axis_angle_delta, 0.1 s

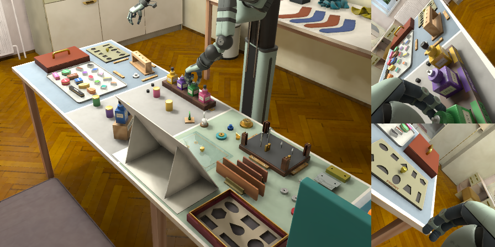R 473 -486 116, 9 -2 -100, 99 -8 9, 24, tips 12 21 105, 20 57 106, 5 58 106, -8 34 55. L 461 299 82, 1 0 -100, -60 80 -1, 17, tips 13 -23 104, 21 -51 106, 5 -52 105, -8 -35 48. Base. Camera 1173 1754 942, -35 -75 -56, -91 42 0

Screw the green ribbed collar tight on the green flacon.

right position: 0.0 0.0 0.0; gripper: 2.5; thumb: 0.0 0.0 0.0; middle: 0.0 0.0 0.0; ring: 0.0 0.0 0.0
left position: 0.0 0.1 -0.2; rotation: 0.00 0.01 -1.00 24.2; gripper: 0.2; thumb: 0.0 -1.6 -0.5; index: -0.2 1.0 -0.3; middle: 0.0 0.7 -0.3; ring: 0.0 -0.1 -0.1
base: 0.0 0.0 0.0
